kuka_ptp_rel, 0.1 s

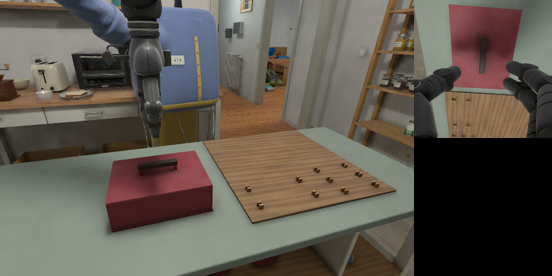R joints 134 42 -128 111 -73 27 -20, 709 -297 226, 0 0 -100, -99 15 0, 70, tips 0 -47 177, 15 45 178, -15 45 178. Torso joints 600. Base. Camera 1199 -388 404, -82 39 -42, 42 91 1

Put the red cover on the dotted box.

GRIP(70.0)
